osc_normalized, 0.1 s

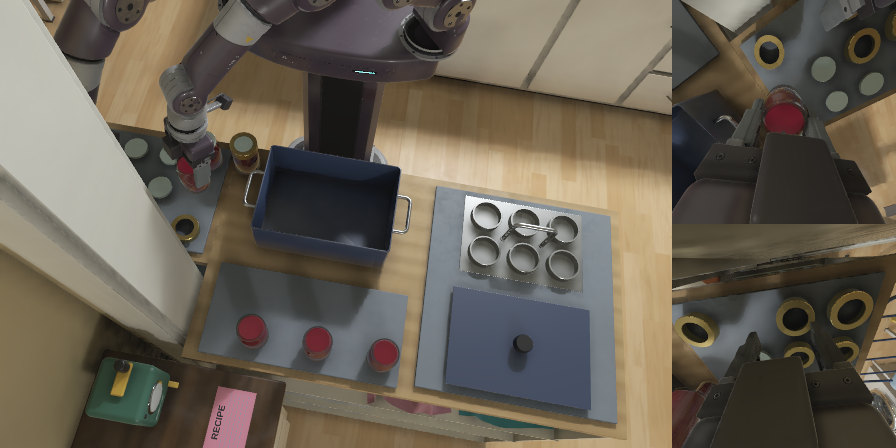R 482 -397 62, -1 1 -100, 5 -100 -1, 72. L 408 -234 141, 13 -10 -99, -66 -75 -1, 57. Base. Camera 869 96 1080, -39 -3 -92, -18 98 4

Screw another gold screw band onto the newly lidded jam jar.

[0.015, -0.034, -0.011, 0.007, -0.001, -0.013, -0.53, -0.011, -0.018, -0.088, -0.014, 0.003, -0.014, 0.00, 0.000, 0.000, 0.000]
